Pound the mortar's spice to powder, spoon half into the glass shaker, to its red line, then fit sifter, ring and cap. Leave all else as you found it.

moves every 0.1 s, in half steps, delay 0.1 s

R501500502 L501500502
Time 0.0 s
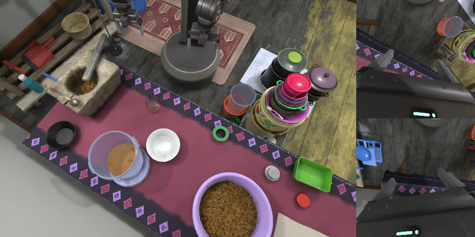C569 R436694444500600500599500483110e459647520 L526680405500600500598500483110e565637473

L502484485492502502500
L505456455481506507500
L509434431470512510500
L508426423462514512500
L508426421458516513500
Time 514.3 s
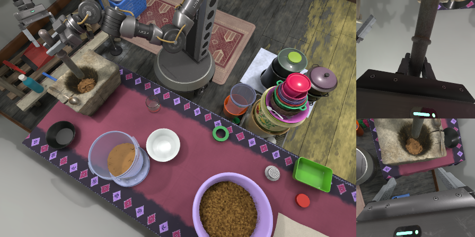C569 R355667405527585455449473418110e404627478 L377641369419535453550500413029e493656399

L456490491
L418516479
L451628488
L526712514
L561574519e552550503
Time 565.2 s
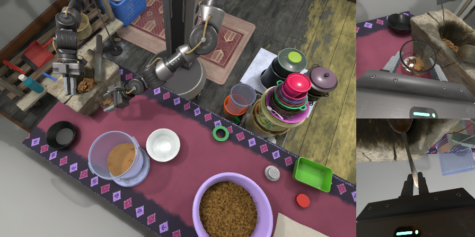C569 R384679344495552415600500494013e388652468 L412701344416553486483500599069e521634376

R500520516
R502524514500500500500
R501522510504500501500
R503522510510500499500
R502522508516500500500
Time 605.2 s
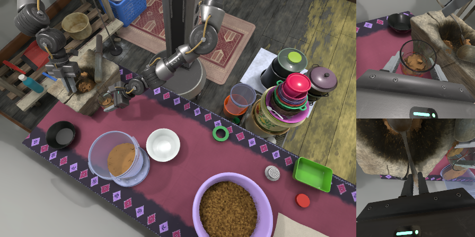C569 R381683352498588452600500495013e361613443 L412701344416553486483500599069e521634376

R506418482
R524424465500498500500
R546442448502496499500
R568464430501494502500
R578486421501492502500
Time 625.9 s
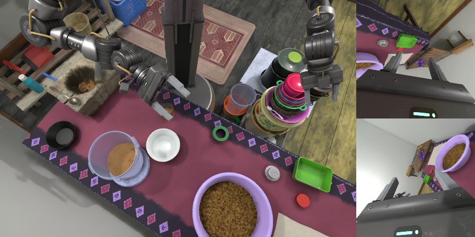C569 R496627306571513431452580465096e386619377 L629659321539573444587451496068e633623426

L500500500 B500500419
R499500498 B500500421
B500500425
B500500431
B500500439
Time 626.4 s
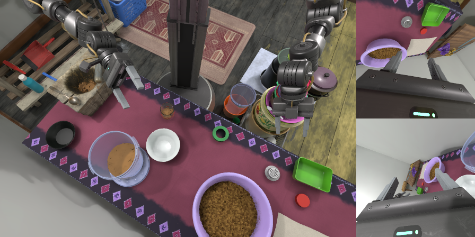C569 R462627315550513414444580479096e376618413 L593659292522573435582451472068e627622391

B500500450
R502500499 B500500461
R504500499 L504500499 B500500475
L504500501 B500500488
R504500499 L505500503
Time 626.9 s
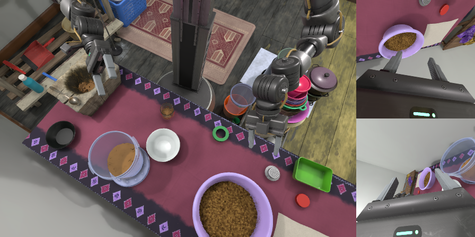C569 R443627324535513407441580489096e375619435 L569658280511573432577451459068e619622372

hold
hold
hold
hold
R513530511498498507500 L520526490504490507500
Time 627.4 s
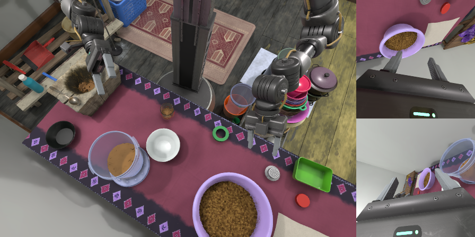C569 R443627324534513407441580489096e376619435 L569658280510573432576451458068e618623372

R529564523496496516500 L543552484509478516500
R545598538494492524500 L561574482514466527500
R551608542490488532500 L563574481517460531500
R555618543488486539500 L559576482518454530500
R557620543487484543500 L556570483518452528500
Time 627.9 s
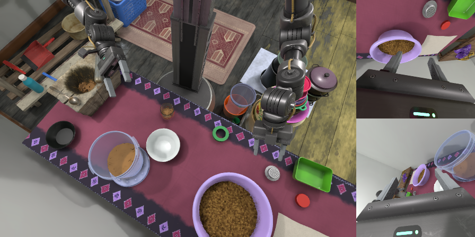C569 R451643330537514408431570483096e383625440 L579671276511580440590467471068e601635380

R557622543486484547500 L554568484517450526500
R556620545484482548500 L552564486517450526500
R556620545481482546500 L552562486517448524500
R556620545483482546500e551528488 L552564484516448523500
R555618543484484542500 L556568483517448518500
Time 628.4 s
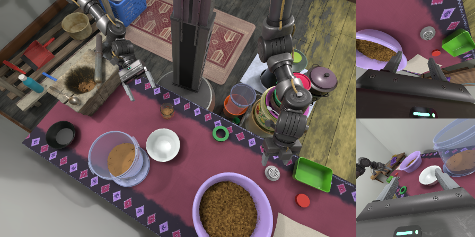C569 R465673341544517412414535464096e395632442 L592688272512590459599491509068e586639371

R553616542486484539500 L559572482517448516500
R548612539488486532500 L561572480516454512500
R540602533490490525500 L555564481513464509500
R524586520493494514500 L534540489507480504500
R511568510 L514516498
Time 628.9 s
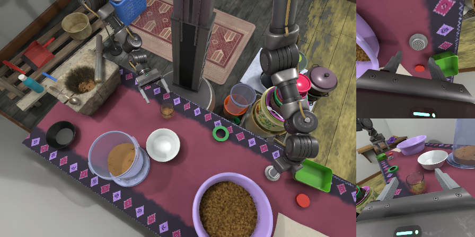C569 R477701350548520415413503451096e411639438 L606705267512596476588500547068e586633354

R501540502 L501500502499498498500
hold
R498502501501500502500
hold
hold
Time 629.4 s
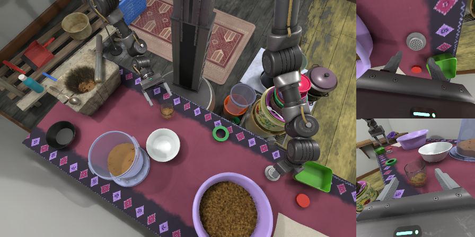C569 R479710352549520415413500450096e419642436 L608707267513597478586500550068e586632352

hold
R500500500 L499534498
L497564495
L498574492
L500560492
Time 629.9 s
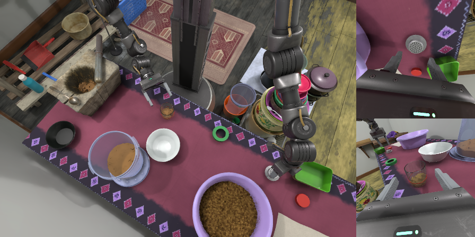C569 R479710352549521415413500450096e419642436 L608713267513597478587500550068e586631349

L500546494
L501536498
L501520498
hold
hold
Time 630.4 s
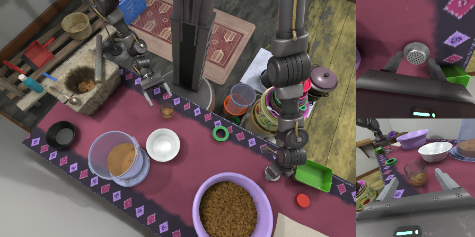C569 R479710351549521415413500450096e419642436 L608724265513597478586500550068e585625338

L500498500500500500460
L499500502500500500460
L499500502500500500460
L498500501500500500460
L499498498500500500460
